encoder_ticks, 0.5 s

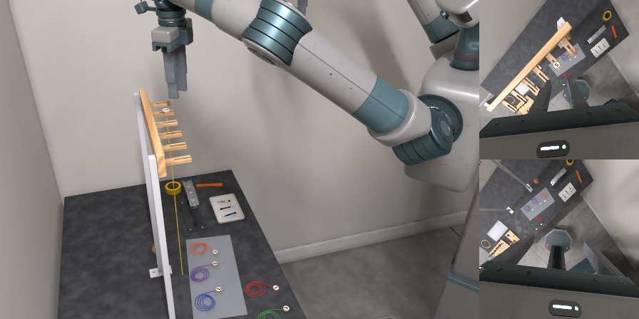R joints 141 3 -106 70 -38 98 -117, 520 57 821, 0 0 -100, 0 -100 0, 128. L joints -39 142 43 71 129 -94 34, 640 408 718, -1 0 -100, 27 -96 -1, 40. Torso joints 884. Camera -90 1198 1177, 48 -70 -53, -83 -56 0
3656,2081,837,2843,1613,3162,716,128,1604,3665,2534,2861,3512,978,2435,40,884

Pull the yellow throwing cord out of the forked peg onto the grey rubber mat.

3657,2082,838,2843,1614,3163,716,128,1562,3677,2533,2826,3507,1007,2460,40,884
